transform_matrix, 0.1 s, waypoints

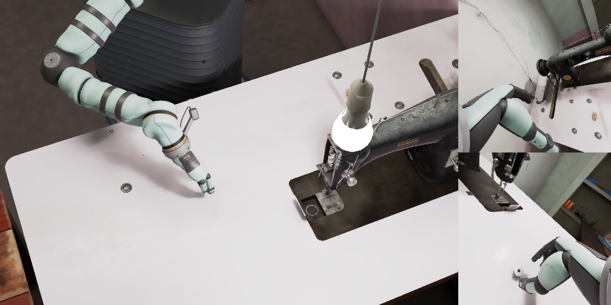R 372 -579 801, 10 15 -98, 83 -55 0, 23, tips 12 15 104, 13 64 105, 5 37 62. L 553 -92 1128, 0 0 -100, -100 0 0, 81, tips 13 10 103, 18 -89 104, 3 -89 105. Camera 798 -1400 2319, -22 51 -83, 92 39 -1
right matrix: 0.545 0.833 0.098 0.372 0.819 -0.554 0.149 -0.579 0.178 -0.001 -0.984 0.801; gripper: 0.023; thumb: 0.012 0.015 0.104; index: 0.013 0.064 0.105; middle: 0.005 0.037 0.062
left matrix: 0.000 -1.000 -0.002 0.553 -1.000 0.000 0.002 -0.092 -0.002 0.002 -1.000 1.128; gripper: 0.081; thumb: 0.013 0.010 0.103; index: 0.018 -0.089 0.104; middle: 0.003 -0.089 0.105

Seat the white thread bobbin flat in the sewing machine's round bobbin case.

right matrix: 0.545 0.833 0.098 0.373 0.819 -0.553 0.149 -0.577 0.178 -0.001 -0.984 0.797; gripper: 0.022; thumb: 0.012 0.017 0.104; middle: 0.005 0.036 0.062
left matrix: 0.000 -1.000 -0.001 0.553 -1.000 0.000 0.001 -0.093 -0.001 0.001 -1.000 1.128
